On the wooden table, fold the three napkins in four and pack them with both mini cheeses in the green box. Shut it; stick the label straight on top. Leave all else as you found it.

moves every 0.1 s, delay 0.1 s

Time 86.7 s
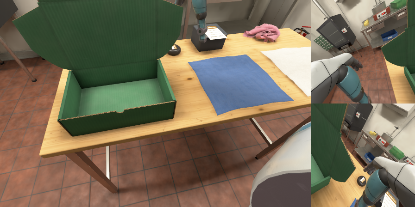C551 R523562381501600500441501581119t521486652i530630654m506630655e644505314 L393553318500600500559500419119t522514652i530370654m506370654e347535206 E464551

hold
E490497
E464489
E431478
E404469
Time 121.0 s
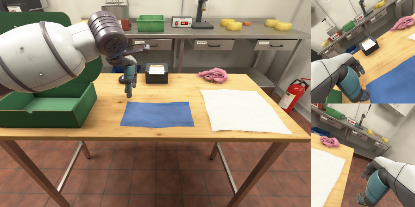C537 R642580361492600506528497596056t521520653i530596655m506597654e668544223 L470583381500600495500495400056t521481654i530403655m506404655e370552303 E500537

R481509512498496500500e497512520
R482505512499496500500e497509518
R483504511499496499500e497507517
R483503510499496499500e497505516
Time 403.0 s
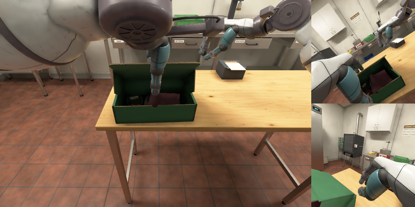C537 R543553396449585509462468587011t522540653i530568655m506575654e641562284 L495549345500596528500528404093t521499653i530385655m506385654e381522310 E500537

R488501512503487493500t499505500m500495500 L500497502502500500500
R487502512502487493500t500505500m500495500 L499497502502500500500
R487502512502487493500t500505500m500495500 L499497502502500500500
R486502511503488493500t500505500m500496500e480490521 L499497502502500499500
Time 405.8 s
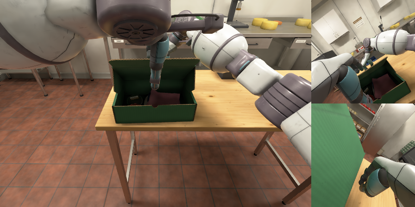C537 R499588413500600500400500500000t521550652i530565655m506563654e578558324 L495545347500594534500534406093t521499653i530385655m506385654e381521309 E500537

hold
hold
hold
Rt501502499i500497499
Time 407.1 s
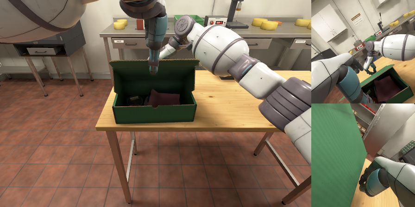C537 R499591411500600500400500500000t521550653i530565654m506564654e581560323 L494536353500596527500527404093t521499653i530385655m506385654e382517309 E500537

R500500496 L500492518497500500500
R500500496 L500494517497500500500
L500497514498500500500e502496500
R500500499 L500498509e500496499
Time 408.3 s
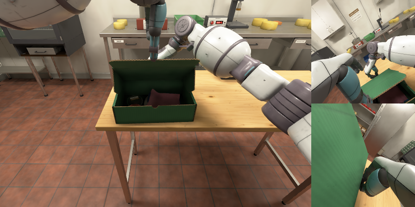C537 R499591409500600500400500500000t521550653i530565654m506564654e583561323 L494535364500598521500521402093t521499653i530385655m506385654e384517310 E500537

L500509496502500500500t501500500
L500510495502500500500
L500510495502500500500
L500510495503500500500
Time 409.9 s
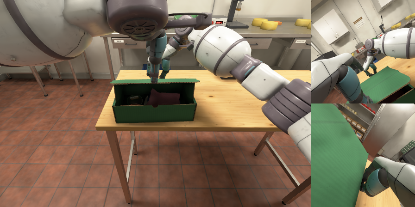C537 R499590409500600500400500500000t521550653i530565654m506564654e583561323 L494546357500594535501535406097t522502653i530385655m506385654e380523309 E500537

L500507501504500500500t500487502
L500506502504500500500t500486502
L500506503504500501500t500485502
L499505503504500501500t501484501
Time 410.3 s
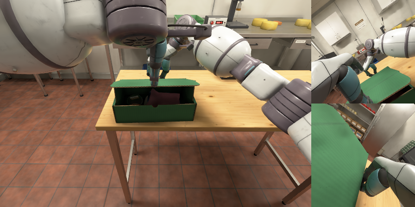C537 R499590409500600500400500501000t521550653i530565654m506564654e583561323 L494548357500592539501539408098t521504653i530385655m506385654e380524309 E500537

L499504503t501482501
hold
L499504504503500500500t501481501
Lt501481501
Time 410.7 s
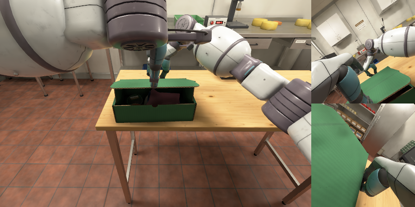C537 R499590409500600500400500501000t521550653i530565654m506564654e583561323 L494548356500592540501540408097t521503653i530385655m506385654e380525309 E500537

Lt501480501
Lt501480501
Lt501479501
L500505504t501479501
L500506502t501478501
L499508501t502478501
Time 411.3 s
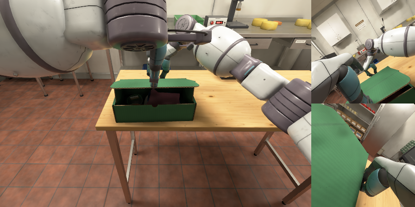C537 R499590409500600499400500501000t521550653i530565654m506564654e583561323 L494548356500592540501540408096t521502653i530385655m506385654e380525309 E500537

L499509501504501500500t502478501e497503498
L499510501t502479501
L499511500
L500513500504500500500
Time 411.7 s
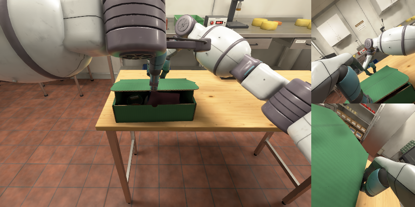C537 R499591410500600499400500501000t521550653i530565654m506564654e583561323 L494550355500591541500541409093t521499653i530385655m506385654e379525309 E500537

L500514500
L500515500504500500500
L499515500504500500500
L499515500504500500500e500508500
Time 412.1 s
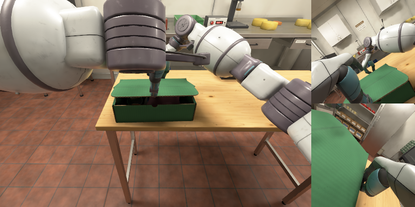C537 R499591410500600499400500501000t521550653i530565654m506564654e583561323 L494555353500591542500542409092t521498653i530385655m506385654e379528309 E500537

L500516500504500500500t502481500e499505500
L500516500504500500500e498507500
L500516501504500500500t502482500
Rt500501499 L499516501504500500500
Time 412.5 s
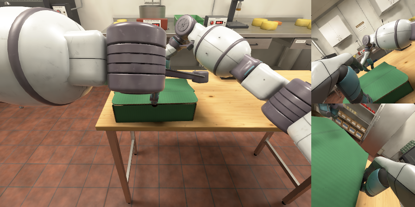C537 R499591410500600499400500501000t521550653i530565654m506564654e583561323 L494561351500590544501544410092t521497653i530385655m506385654e379531310 E500537

L500516501504500500500
L500516501505500500500t502483501
L500516501
Rt501502500 L499516502505500500500t502484501e499508500
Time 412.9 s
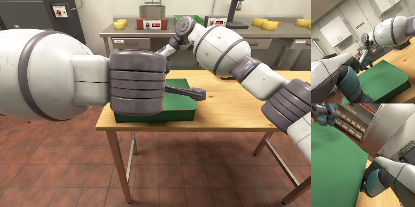C537 R499591410500600499400500501000t520550652i530565654m506564654e583561323 L494567350500589546501546411092t521497653i530385655m506385654e379535310 E500537

L500515502
L500514502504500501500
L500513502505500500500
L500512503507500500500
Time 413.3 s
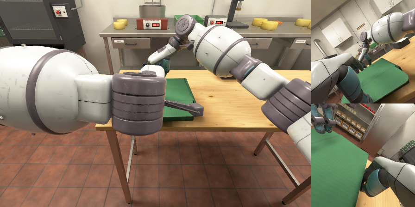C537 R499590409500600499400500501000t520550653i530565654m506564654e583561323 L494572349500587549500549413092t522498654i530385655m506385654e379538310 E500537

L499512504507500500500t502484500
L500511504507500500500
L500510504507500500500
L500508505508500500500e502505501
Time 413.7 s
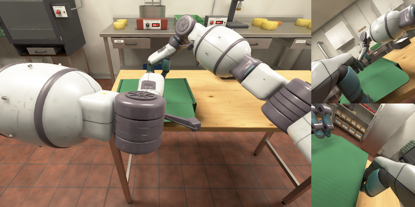C537 R499591410500600499400500501000t520550653i530565654m506564654e583561323 L494577349500584554500554416093t522499653i530385655m506385654e380542310 E500537

L500507505508500500500t501483501e501504501
L500507505507500500500e502504501
L500506505506500500500e501506500
L500504505506500500500e501505500
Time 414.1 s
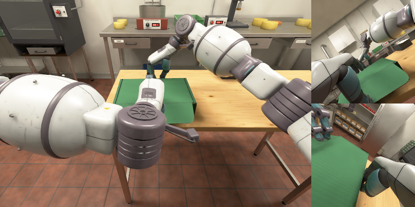C537 R499590409500600499400500501000t520550653i530565654m506564654e583560323 L494579349500580560500560420093t522499653i530385655m506385654e380543311 E500537

L499503505506500500500
L499503505505500500500
L500502505504500500500
L500501504504500500500t501485500
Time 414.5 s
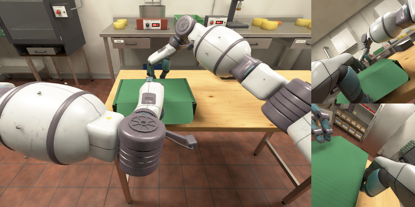C537 R499591409500600499400500501000t520550653i530565654m506564654e583561323 L494581351500576565500565424091t522496654i530385655m506385654e380546311 E500537

L500501503t501487500
Lt501490500
Lt501492500
Lt501494500
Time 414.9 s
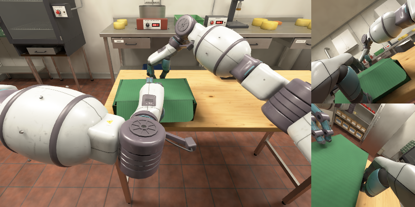C537 R499591409500600499400500501000t520550653i530565654m506564654e583561323 L494582351500575566500566425087t522493653i530385655m506385654e380547311 E500537

Lt501495500
L500498502t501496500
L500497501t501496501
L500496501t500497501
L500495501
L499494501t500497500
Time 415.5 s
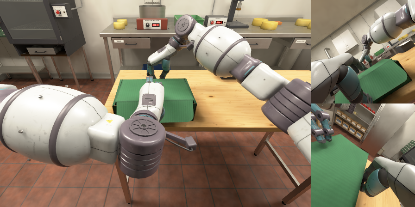C537 R499591409500600499400500501000t520550653i530565654m506564654e583561323 L494581351500575566500566425090t522496654i530385655m506385654e380546311 E500537

L499492500502500500500
L500490500
Rt501503499 L500489501e501491501
L500489502
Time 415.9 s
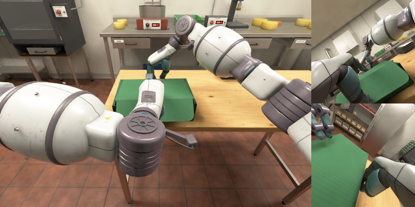C537 R499591409500600499400500501000t520550653i530565654m506564654e583561323 L494578351500574567500567426093t522499653i530385655m506385654e380545311 E500537

L500489501502500500500t500494501
L499488502
Rt501502500 L499488503t500493501
L500488504502499500500
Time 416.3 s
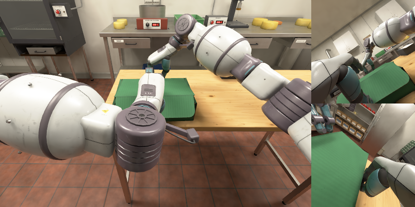C537 R499590409500600499400500501000t521550652i530565654m506564654e583561323 L494573351500574568500568426095t522501653i530385655m506385654e380542311 E500537

L500489504t499491500e502492501
L500489505502500500500
L500489506503500500500t500490501
Rt501502499 L499490507
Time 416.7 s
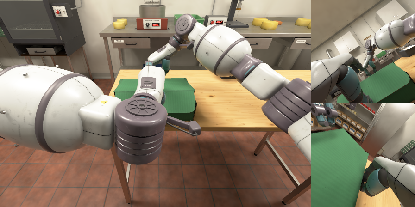C537 R499590409500600499400500501000t521550653i530565654m506564654e583561323 L494567352500573568501568427095t521501653i530385655m506385654e380538311 E500537

L499491509
L500493510503500501500t500491501
L500496511
L500498512503500500500e498497499
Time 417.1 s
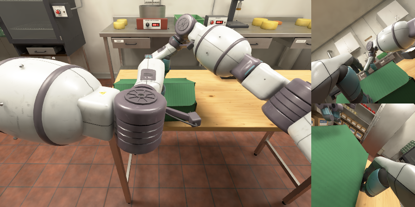C537 R499590409500600499400500501000t521550652i530565654m506564654e583561323 L494564354500572570501570428093t521498653i530385655m506385654e380537310 E500537

L499499513
L500500512
L500501510t501495500
L500501509
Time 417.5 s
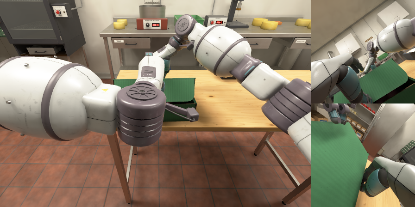C537 R499590409500600500400500501000t521550652i530565654m506564654e583561323 L494564359500571571501571429091t521497654i530385655m506385654e379537310 E500537

L500502508
L500502507500500500500t502497500
L500502505
L500502503t502498501
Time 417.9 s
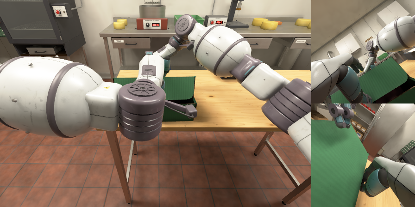C537 R499590409500600499400500501000t521550652i530565654m506564654e583561323 L494565362499571570501570429091t521497653i530385655m506385654e379538310 E500537

L500501502
Lt502498501
Lt502498500
Lt502498500
L500501501500500500500t502499500
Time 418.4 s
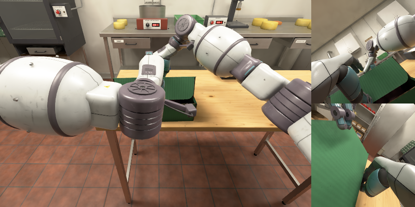C537 R499590409500600500400500500000t521550652i530565654m506564654e583561323 L494565363500571570501570429091t521497653i530385655m506385654e379538310 E500537

L500501502
L501501503499500500500e499497500
L501502503498500500500t501499500e499497500
L501502503498500500500t501499500e499498500
L500503504498500500500t501499500
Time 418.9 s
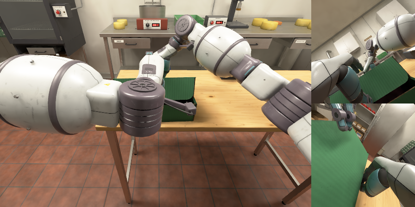C537 R499591409500600500400500500000t521550652i530565654m506564654e583561323 L494566363500573569500569427092t521498653i530385655m506385654e379537310 E500537

L500502504497500499500
L500503504496500499500
L501503505496500500500
L501504505496500500500
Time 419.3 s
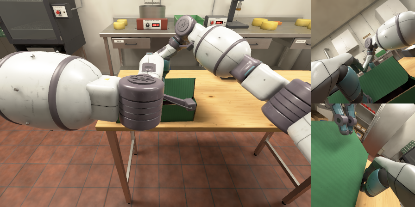C537 R499591409500600500400500500000t521550652i530565654m506564654e583561323 L494567364500576565500565424093t521499653i530385655m506385654e378537309 E500537

L500504505496500500500t502498501
L500504505495500500500
L500504505495500500500
L500504504495500500500
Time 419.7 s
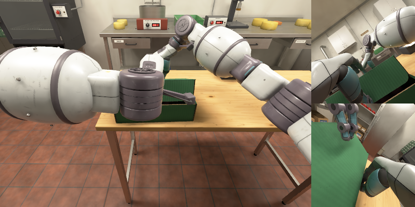C537 R499591409500600500400500500000t521550652i530565654m506564654e583561323 L494568366500581558500558419095t521500653i530385655m506385654e378537309 E500537

L500504504496500500500t502496501e500497500
L500504504496500500500e500497500
L500505504495500500500e500499500
L500504504495500499500t501495500e501500500
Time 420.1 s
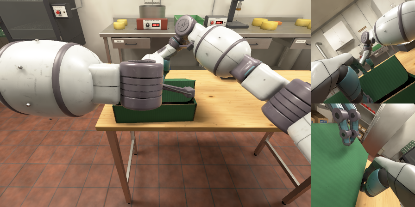C537 R499591409500600500400500500000t521550652i530565654m506564654e583561323 L494570367500585552500552415094t522500654i530385655m506385654e378536309 E500537

L500504504495499499500
L500504504496499500500
L501504504496500500500
L501504503495500500500
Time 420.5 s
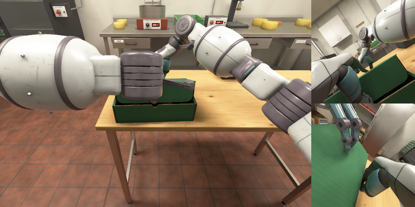C537 R499590409500600500400500500000t521550652i530565654m506564654e583561323 L494572368500589546501546411093t521499653i530385655m506385654e379536310 E500537

L500504503495500500500
L500503503495500500500
L500503503495500500500
L500503503496500500500
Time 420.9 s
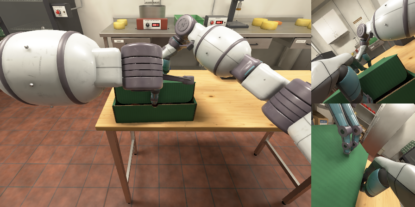C537 R499590409500600500400500500000t521550652i530565654m506564654e583561323 L494573368500592539500539408093t521499653i530385655m506385654e379536310 E500537

L500503503496500500500
L500503502496500500500
L500502502496500500500
L501502502496500500500e502497501
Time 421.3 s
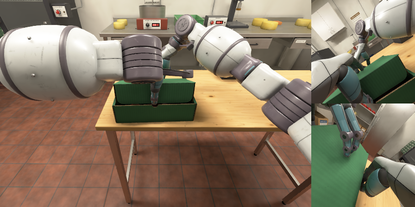C537 R499590409500600500400500500000t521550652i530565654m506564654e583561323 L494574369500595532500532405093t522499653i530385655m506385654e379536310 E500537

L501502502497500500500e502497501
L500501502498500500500e500497500
L500501502498500500500
hold
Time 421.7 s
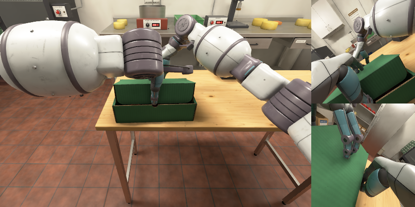C537 R499590409500600500400500500000t521550652i530565654m506564654e583561323 L494575369500596528500528404093t522499653i530385654m506385654e380534310 E500537

L501502501499500500500t500496501m500501501
hold
L500501501
Li501501500
Lt500497501i500502501m500501500
Lt500494501i500505501m500502500
L500502501499500500500
L500502502498500500500i500504500
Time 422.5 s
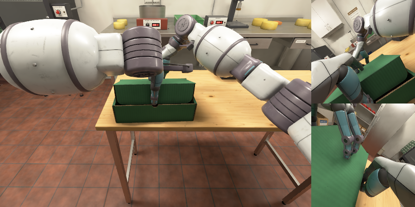C537 R499590409500600500400500500000t521550652i530565654m506564654e583561323 L494575369500596526500526404094t522500654i530385655m506385655e380534310 E500537

L500502502497500500500i500503500
L500503502497500500500
L500504501496500500500
L500504501495500500500
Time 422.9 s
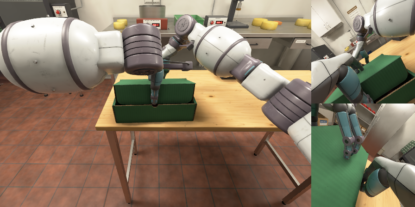C537 R499590409500600500400500500000t521550652i530565654m506564654e583561323 L494575370500597524500524403093t522500654i530387655m506385655e380534310 E500537

L500504502495500500500t500494500
L500505502495500500500
L500505502495500500500
L500505502495500500500
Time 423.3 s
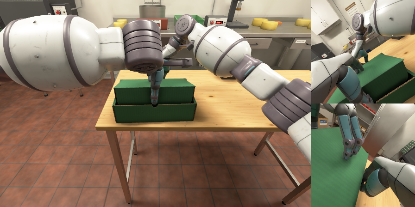C537 R499590409500600500400500500000t521550652i530565654m506564654e583561323 L494575370500598520500520402092t522500654i530388655m506385654e380534311 E500537

L500506501495500500500i500502500
L500506499494500500500t500493501
L500506497494500500500t500492500i500503500m500502500
L500506495495500500500t500494500i500502500
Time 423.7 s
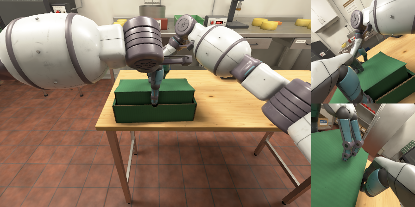C537 R499590409500600500400500500000t521550652i530565654m506564654e583561323 L494576369500599515500515401093t522500653i530388655m506385654e381534311 E500537

L500506493495500500500
L500504493495500500500t500495500i500502500
L500503493495500500500
L500503494t500498500i500502500
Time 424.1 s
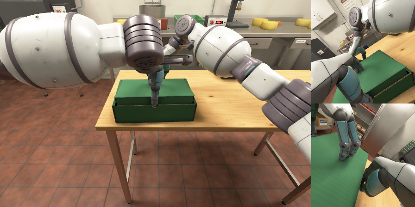C537 R499590409500600500400500500000t521550652i530565654m506564654e583561323 L494577367500599511501511401091t522497653i530388654m506383654e381535311 E500537

L500502495497500500500t499501500i500499500m500503500
L500502496t499504500i500497500
Li500496500m500503501
Li500498500
